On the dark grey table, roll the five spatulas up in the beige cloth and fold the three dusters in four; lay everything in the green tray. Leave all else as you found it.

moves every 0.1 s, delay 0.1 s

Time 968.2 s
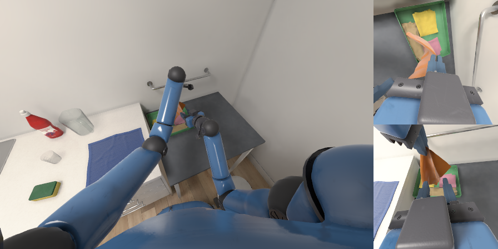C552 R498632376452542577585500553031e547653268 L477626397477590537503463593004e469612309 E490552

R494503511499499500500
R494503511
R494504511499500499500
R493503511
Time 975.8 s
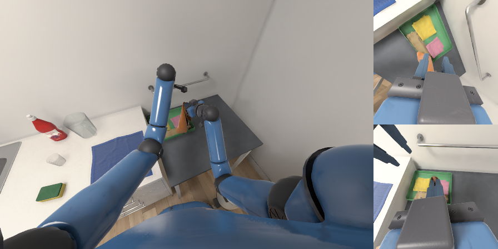C552 R501628389452547574580488559002e544649285 L471621393485591538532468589036e464615308 E490552

R511490504502496493500 L495500495500512498500
R511490504502495493500 L495501496500512498500
R509491503501495493500 L495501496501512498500
R508492503501495493500 L495502496501513497500
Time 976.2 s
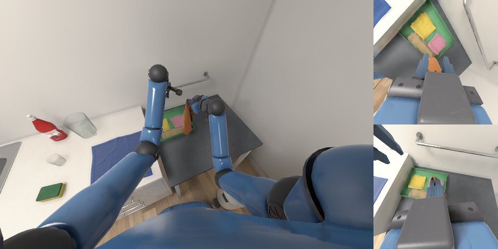C552 R506624391452550572574479564002e545647290 L469621391494591540548467582036e460618307 E490552

R506492503502495493500 L495503495501513497500
R505492503502495493500 L495502495502513497500
R505493503502495492500 L495503495503513497500
R505492504502494492500 L495503496504513497500
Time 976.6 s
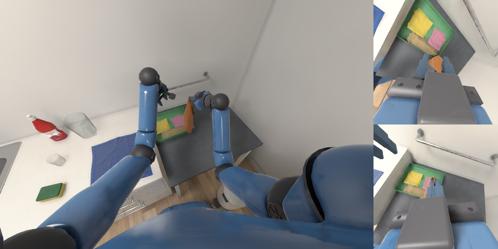C552 R509620393452554569566470569002e546645295 L467622389506590542562463570036e455622305 E490552

R504492505502494492500 L496504496504513497500
R503492505502494491500 L497504496505513497500
R503493505502494491500 L496504496506513496500
R503493505502494491500 L496504495506513496500
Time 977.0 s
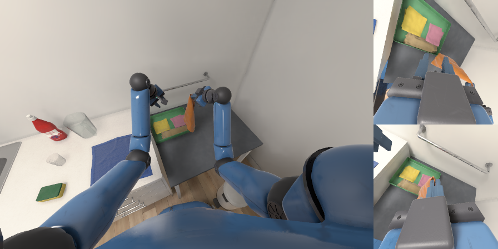C552 R511617395453558567555460573002e546641301 L465624387519587546572456553036e450627301 E490552

R502492506503494492500 L496504496507513497500
R502492506503494492500 L497505496507513497500
R502493506502494491500 L498505496508513497500
R502493506502494491500 L498505496509512497500
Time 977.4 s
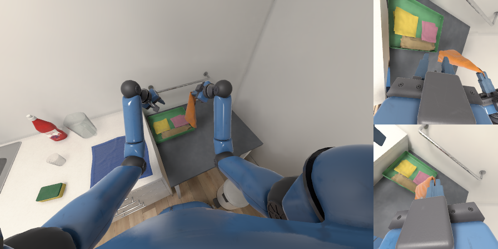C552 R512614398454561565543451576002e545638307 L463626385533581549579448533036e445631297 E490552

R502493506502494491500 L499505497509511497500
R502493506503494491500 L499505497510511497500
R502494505502494491500 L499505497511511497500
R501494505502494491500 L500505497511510497500
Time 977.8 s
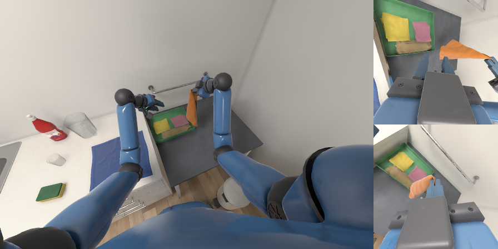C552 R513611400457565563528444578002e544634312 L463628384546572553580441510036e441636291 E490552

R501494504502494491500 L501505497511510497500
R501494504502494492500 L501505498511509498500
R501495504502494492500 L502505499512508498500
R502495504503494492500 L502506498513508498500
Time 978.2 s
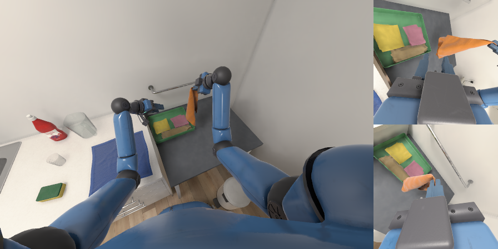C552 R513609403461569561513439578002e543630316 L463630383557560556578438488036e439640285 E490552

R502495503503495492500 L503506498513508499500
R501495503502495492500 L503506499512507499500
R501496503502495492500 L503506499513506499500
R501496504502495493500 L504507499513506500500
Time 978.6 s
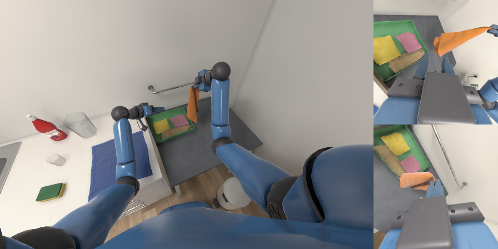C552 R514607404464571560499435576002e542627319 L464633383565548559574441467036e438644279 E490552

R502495503502495493500 L505508499513505500500
R502495503501495493500 L505507500513504500500
R501496503501495493500 L506507499513504501500
R501496503502495494500 L506507500513504501500
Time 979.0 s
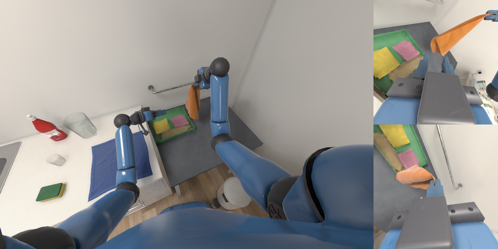C552 R514605406468574559486434574002e541624322 L466637382570535563570449450036e439646273 E490552

R501496502502496494500 L507508500512503501500
R501496502502497494500 L507508500512503502500
R501496503501496495500 L507509500512503502500
R501496503501496495500 L508509501512502502500
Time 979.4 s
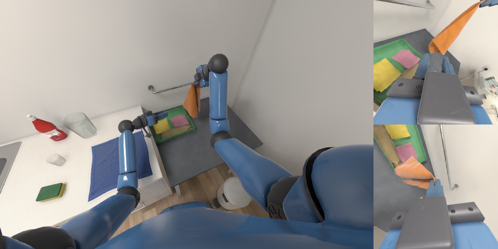C552 R515604407471575559475434571002e540622323 L469640383572524564568462438036e440648269 E490552

R501497502501497496500 L509508501511501503500
R500497502501498496500 L508509501511501504500
R500496502501498496500 L509509501510502504500
R500497502501498497500 L510509501510502504500
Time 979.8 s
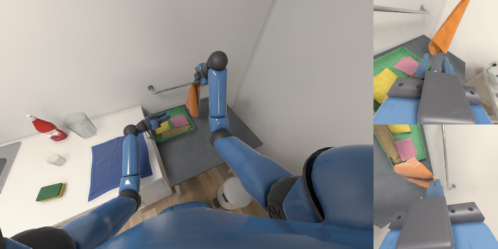C552 R515602408473576559468435569002e539620325 L472644383573516566568477430036e441649266 E490552

R501498502501498498500 L510509502510501504500
R501498502501498498500 L510510502509501505500
R500497502 L511510502508501506500
R500497501 L510509501507501505500
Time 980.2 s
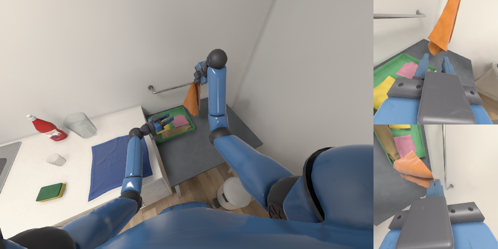C552 R515601410474576559463436567002e539619326 L477649384574511566567492426036e442649266 E490552

L506505500504500503500
L502501500
hold
hold
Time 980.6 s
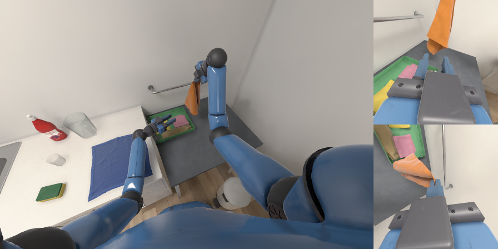C552 R515601410474577559463436567002e539618326 L480651384574511567567500426036e443650266 E490552

R500500500
hold
hold
hold
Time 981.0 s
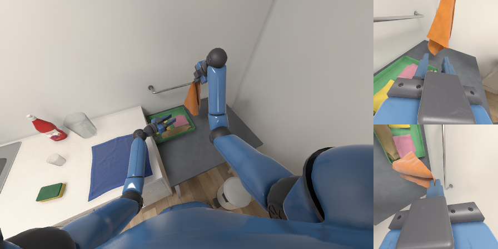C552 R515601410474576559463436567002e539618326 L480651384574511567567500426036e443650266 E490552

hold
hold
hold
hold
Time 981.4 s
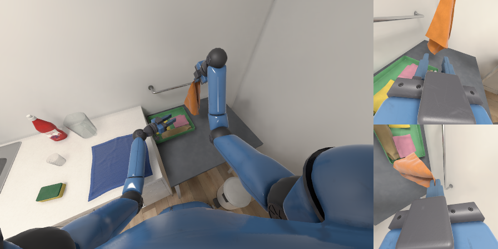C552 R515601410474576559463436567002e539618326 L480651384574511567567500426036e443650266 E490552

hold
hold
hold
hold
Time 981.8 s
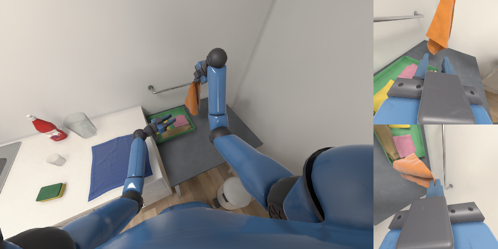C552 R515601410474576559463436567002e539618326 L480651384574511567567500426036e443650266 E490552

hold
hold
hold
hold
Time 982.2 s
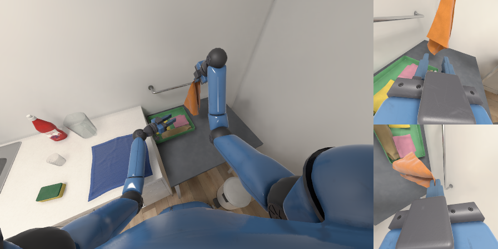C552 R515601410474576559463436567002e539618326 L480651384574511567567500426036e443650266 E490552

hold
R499500499500497499500 L500500500500501500500
R498501499500495499500 L500500501500503500500
R497501499500493500500 L500500502500504500500
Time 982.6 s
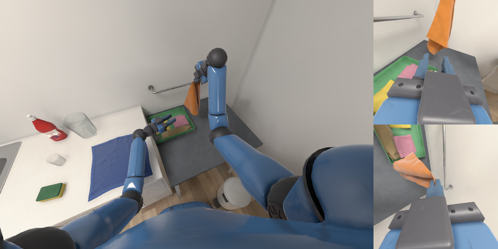C552 R515601410473577558461436566002e539618326 L480651384574511566566500425036e443649266 E490552

R495502499500491500500 L500500502500504500500
R495502498500490500500 L501501501500504501500
R495502498500490500500 L501501501500505501500
R496502498500490500500 L500500502500505500500
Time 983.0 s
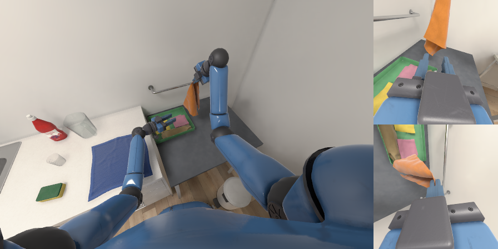C552 R513602409466577554452436560002e541618326 L480652385579511561561501421036e442648269 E490552

R496502498500490500500 L500500502500505500500
R495502498500490500500 L501500502500505500500
R495503498500490500500 L501501501499505500500
R496502498500490500500 L500500501499505501500
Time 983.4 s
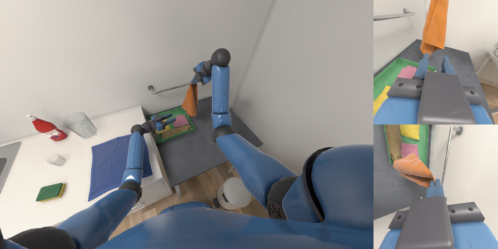C552 R511603409458577548444436553002e542617327 L480652386583511555555500416036e441646274 E490552

R496502498500490500500 L500500502500504501500
R496502497500490500500 L501500502500504500500
R496502497500490500500 L501501501500505500500
R495503498500490500500 L500501501500505500500
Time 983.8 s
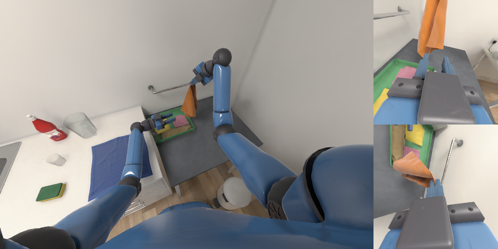C552 R509604408451577541437436544002e544617328 L481652387587512549549500413036e440644279 E490552

R495503498500490500500 L500500502500505501500
R496502497500490500500 L500500502500505501500
R496501497500490500500 L500500502500505500500
R496502498500490500500 L501501501499504500500
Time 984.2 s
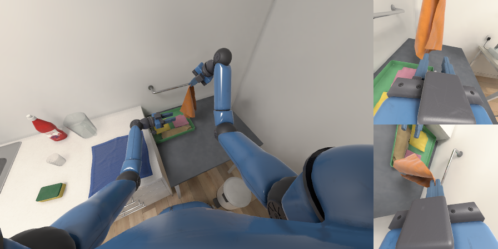C552 R507605407445577533431436534002e545615329 L481653388590513542542501409036e439641284 E490552

R496502498500490500500 L501501501499504501500
R496502497500491500500 L500501501500505501500
R496502497500491500500 L500500502500505500500
R496502498500490500500 L500501502500505500500
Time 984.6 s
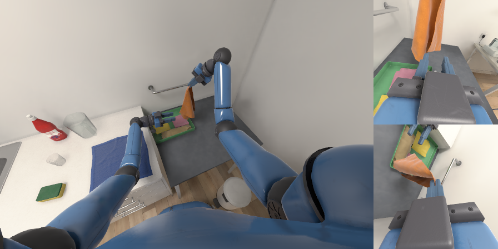C552 R505607406441577525427436523002e545613330 L481653389593513535535500406036e438637288 E490552

R497502498500490500500 L500501501500505500500
R498502498501492500500 L500500501500504500500
R498501498501494500500
R499500498500497500500 L500499500500501501500
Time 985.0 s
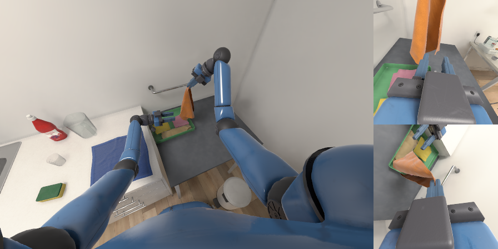C552 R504608405438577517424436513002e545611332 L481653389595513529529500404036e437633294 E490552

hold
hold
hold
hold
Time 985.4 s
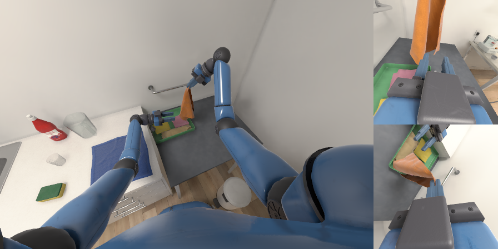C552 R504608405438577516424436512002e545611332 L481653389595514529529500404036e437633294 E490552

hold
hold
hold
hold
hold
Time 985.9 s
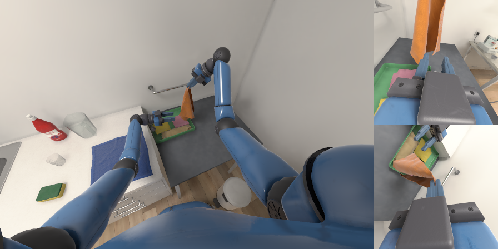C552 R504608405438577516424436512002e545611332 L481653389595514529529500404036e437633294 E490552

hold
hold
hold
hold
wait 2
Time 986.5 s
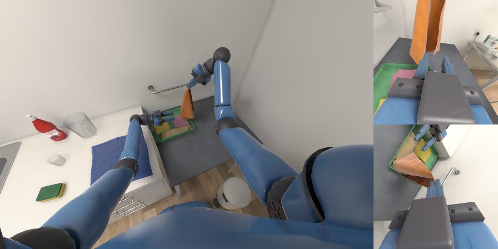C552 R504608405438577516424436512002e545611332 L481653389595514529529500404036e437633294 E490552

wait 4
L503500501
L507501502500501501500
L510501503499501502500
L512502503499501503500
L513502504499502503500
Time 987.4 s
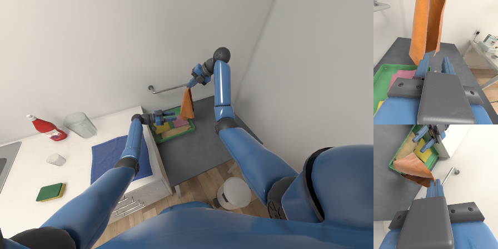C552 R504608405438577516424436512002e545611332 L483654390595516527528500404036e438632296 E490552

L514502504499502502500
L513502504499502502500
L513503503500502503500
L513502503500501503500
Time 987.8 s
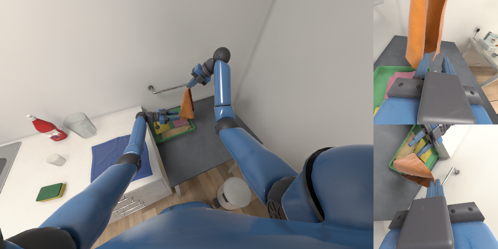C552 R504608405438577516424436512002e545611332 L489655392595519524525500403036e440629299 E490552

L513502504499501503500
L510502503499501502500
L508501502500501501500
hold
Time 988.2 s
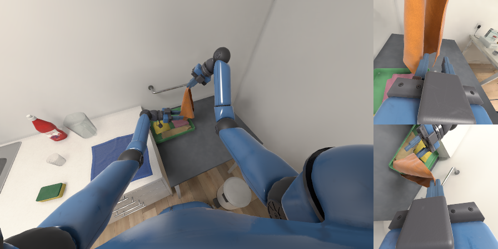C552 R504608405438577516424436512002e545611332 L495656394595523522523500403036e443626302 E490552

hold
hold
hold
L500499499499500501464
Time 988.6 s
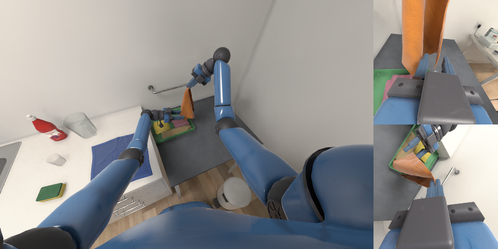C552 R504608405438577516424436512002e545611332 L496656394595524522523500403036e443625303 E490552

hold
L500500500
L499500500
hold
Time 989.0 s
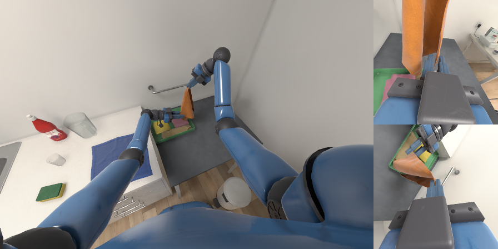C552 R504608405438577516424436512002e545611332 L496656394594525522523500403009e443625303 E490552

hold
hold
hold
hold
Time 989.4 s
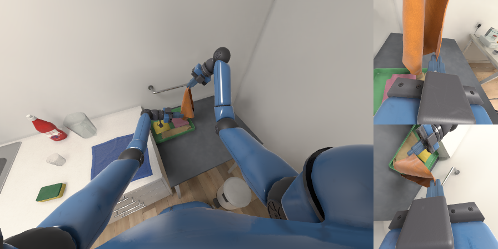C552 R504608405438577516424436512002e545611332 L495656394594525522523500403002e443625303 E490552

hold
hold
hold
hold
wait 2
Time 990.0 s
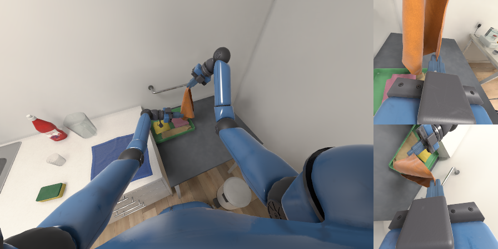C552 R504608405438577516424436512002e545611332 L495656394594525522523500403002e443625303 E490552

hold
hold
R503501499500502500500 L499498498500500502500
R507502498499505501500 L497497496501499506500
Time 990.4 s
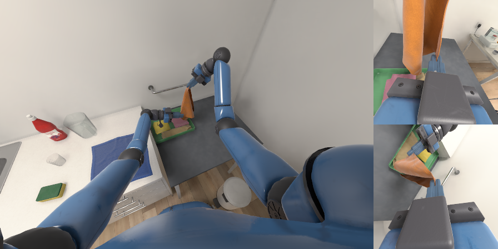C552 R504608405438577516424436512002e545611332 L495656394594525522523500403002e443625303 E490552

R512502497497507501500 L495495493502498509500
R515503495497509501500 L493493491502497511500
R516505495497510501500 L493492491502497512500
R515507495497510501500 L493492492502496512500
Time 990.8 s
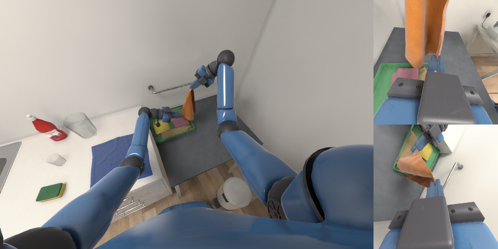C552 R509609403439576521427436524002e548614330 L493654391589538526526505404002e443631296 E490552

R514507495496510500500 L493492492501496512500
R514508495496510500500 L494493492501497513500
R514509495496510501500 L495493492502497513500
R514510495496510501500 L495493493502497512500
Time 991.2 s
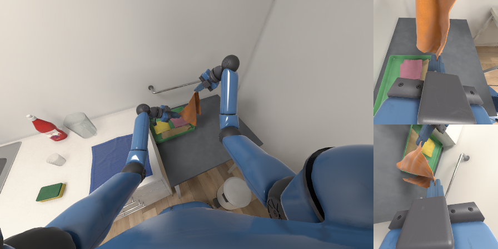C552 R516613401442577526433437538002e550619326 L490651387578554531529513405002e445636291 E490552

R514511495497510501500 L495494492502497512500
R513513494497511501500 L495495492502497513500
R512514494496511501500 L496495493502497513500
R512514494496510501500 L496496493501497512500
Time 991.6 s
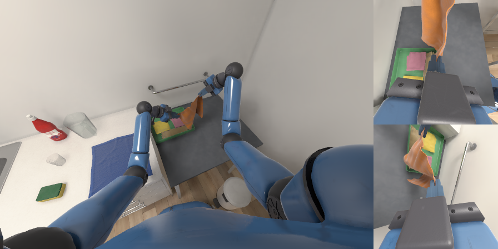C552 R521618399445578531441438552002e553625322 L487648384565567537530521407002e447638288 E490552

R511516494497510501500 L496497493501497512500
R511517494497510501500 L497497493502497513500
R511518493496510501500 L497497493502497513500
R511519493496510501500 L497498493502497512500
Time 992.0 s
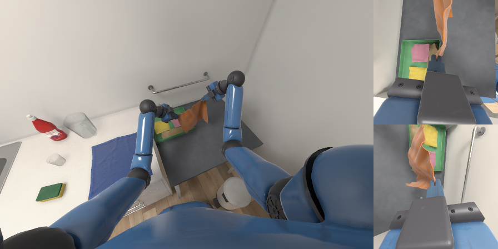C552 R527626396449579535451440563002e554631316 L486647381549577541530529409002e450639286 E490552

R510520493497511501500 L498499493502497512500
R509521493497510501500 L499499493502496512500
R508521493497510501500 L499499493502496512500
R508521493497510500500 L499500494501497512500
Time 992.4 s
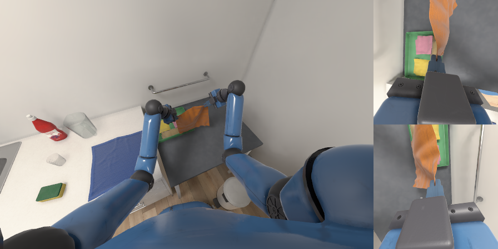C552 R531635393453580539462443573002e555637309 L485646378532583546529537412002e454640285 E490552

R507521493497509500500 L500500494501497512500
R506521493497509501500 L500499494502497511500
R505517494497508501500 L500500496502498509500
R504511496498505501500 L500500497501499506500
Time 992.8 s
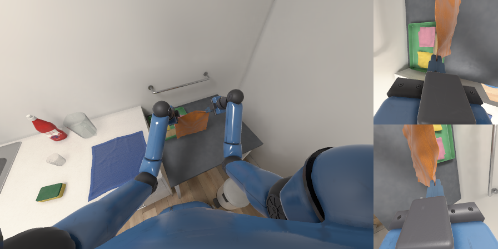C552 R534644390458581541474446580002e555642301 L485646375516586549526544414002e458640283 E490552

R502506498499502500500 L500500498500499503500
hold
hold
hold
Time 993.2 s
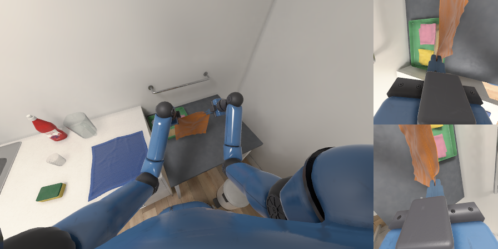C552 R535647390459582541476447581002e555643299 L485647375512587549525545414002e459640283 E490552

hold
hold
hold
hold
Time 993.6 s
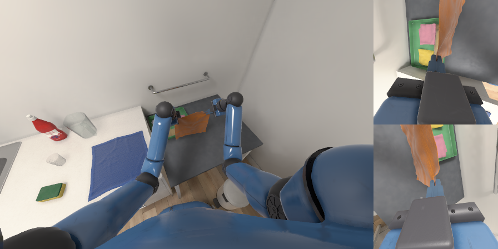C552 R535647390459582541476447581002e554643299 L485647375512587549525545414002e459640283 E490552

hold
hold
hold
hold
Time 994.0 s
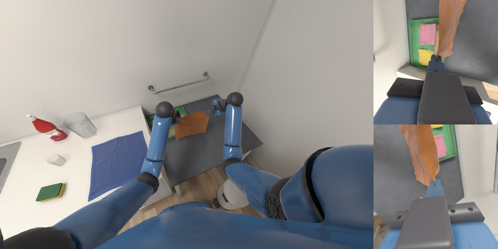C552 R535647390459582541476447581002e555643299 L485647375512587549525545414002e459640283 E490552

hold
hold
hold
hold
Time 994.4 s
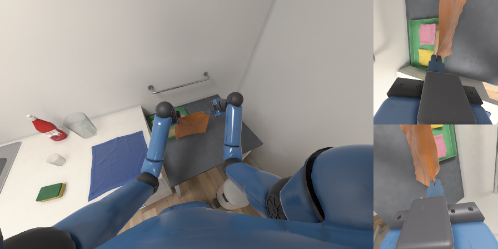C552 R535647390459582541476447581002e554643299 L485647375512587549525545414002e459640283 E490552

hold
hold
hold
hold
